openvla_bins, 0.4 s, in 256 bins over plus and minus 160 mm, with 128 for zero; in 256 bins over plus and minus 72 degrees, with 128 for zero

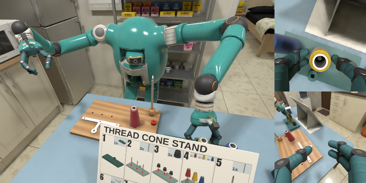R -414 -99 630, 54 81 -23, -79 39 -47, 34, tips 0 -26 146, 12 25 147, -12 25 147. L 243 203 555, 5 97 25, -100 5 0, 47, tips 0 32 146, 12 -31 147, -12 -33 147. Base. Camera 1409, -4 -80 -60

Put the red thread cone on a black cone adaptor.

128 128 128 128 128 128 69 128 128 128 128 128 128 128 128 128 128 121 123 128 128 128 101 128 128 128 128 128 128 128 128 128 128 128 128
